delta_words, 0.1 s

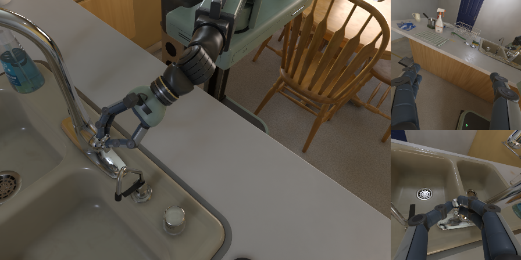R -153 507 340, -74 57 -36, -60 -32 73, 7, tips 0 -13 144, 12 11 145, -12 12 146. L 704 382 669, -42 40 -82, -91 -21 36, 126, tips 0 75 145, 12 -74 147, -12 -74 147. Camera 662, 6 81 59, 100 -7 0

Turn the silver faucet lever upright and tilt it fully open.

R right 10 down 6 near 6 tipaway 8 ccw 3 tipleft 6 close 7t500523488i500486494m500482491 L right 0
